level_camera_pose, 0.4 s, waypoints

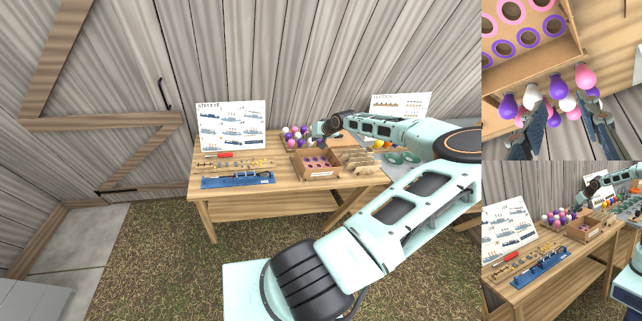R 375 555 691, -3 80 60, -100 -6 2, 43. Base. Camera 725, 0 73 69, 100 0 0
R594639423497580560400494502043 B500500500

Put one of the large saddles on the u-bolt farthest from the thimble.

R580640406506592540401500515043
